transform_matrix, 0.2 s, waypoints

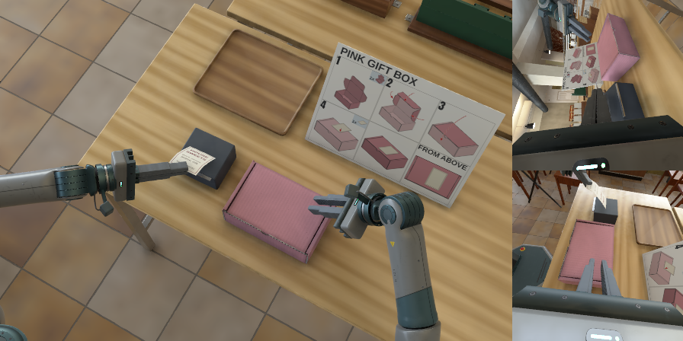R 686 -143 145, 3 67 -74, 100 -4 0, 16. L 625 188 151, 64 -71 -28, -40 0 -92, 0. Base. Camera 200 -267 1486, 34 20 -92, 45 -89 -3
right matrix: 0.034 0.999 0.026 0.686 0.743 -0.043 0.668 -0.143 0.668 -0.004 -0.744 0.145; gripper: 0.016
left matrix: -0.652 -0.400 0.645 0.625 -0.704 0.001 -0.711 0.188 0.283 -0.917 -0.282 0.151; gripper: 0.000
base: 0.000 0.000 0.000

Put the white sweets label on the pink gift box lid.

right matrix: 0.034 0.999 0.026 0.686 0.742 -0.043 0.669 -0.143 0.669 -0.004 -0.743 0.145
left matrix: -0.623 -0.498 0.603 0.628 -0.699 0.009 -0.715 0.149 0.350 -0.867 -0.354 0.187
